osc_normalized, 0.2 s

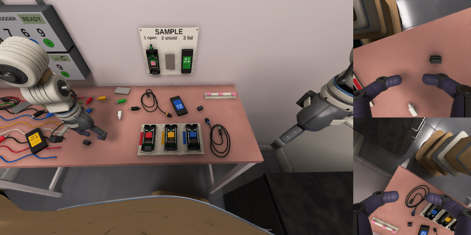R 291 -232 207, 0 0 -100, -64 77 0, 42, tips 0 -30 131, 0 29 131. L 284 351 64, 0 1 -100, 10 99 1, 32, tips 0 25 130, 0 -24 131. Base. Head 9 54. Camera 88 13 527, 58 9 -81, 16 -99 0

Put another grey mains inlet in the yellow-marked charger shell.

[-0.002, 0.004, 0.001, 0.000, 0.000, 0.000, 0.33, 0.000, 0.000, 0.000, 0.000, 0.000, 0.000, -0.009, 0.232, -0.085, -0.016, 0.002, -0.060, 0.48, 0.000, 0.000, 0.000, 0.000, 0.000, 0.000, 0.000, 0.000, 0.000, 0.000, 0.000]
